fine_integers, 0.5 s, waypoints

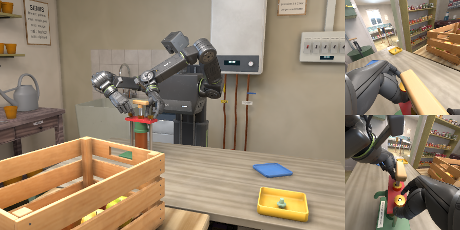R 563 -20 1042, -41 29 -86, 55 84 3, 21, tips 12 16 104, 12 63 105, 6 36 62, -9 34 55, -18 33 50. L 569 88 1042, 49 -9 -87, -22 -98 -2, 21, tips 13 -16 105, 13 -63 105, 6 -36 63, -8 -34 55, -18 -33 50. Base. Camera 1689 730 1302, -88 -43 -20, -43 90 1
56344,-2015,104207,-7435,-25258,-2359,2099,1234,1596,10406,1249,6280,10485,562,3630,6212,-858,3388,5540,-1810,3276,4992,56901,8787,104169,29788,-3404,8035,2099,1284,-1603,10457,1267,-6276,10522,550,-3648,6251,-844,-3389,5528,-1820,-3309,4984,0,0,0

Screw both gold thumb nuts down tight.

56355,-2097,104136,-7477,-25259,-2352,1450,1241,2086,10408,1249,5880,10485,563,3627,6183,-860,3392,5524,-1758,3281,4910,56905,8711,104138,29794,-3441,8004,1231,1291,-2258,10460,1270,-5655,10525,550,-3683,6175,-845,-3389,5538,-1779,-3319,4958,0,0,1
